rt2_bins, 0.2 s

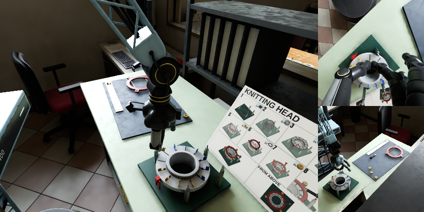R 610 -59 147, -1 1 -100, 50 87 1, 0, tips 0 -11 175, 30 94 176, 0 8 177, -30 96 176. Base. Camera 476 -516 632, 23 79 -57, 96 -28 0

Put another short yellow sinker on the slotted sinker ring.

0 129 125 108 128 128 126 255 128 128 128 128 128 128 128 128 128 128 128 128 128 128 128
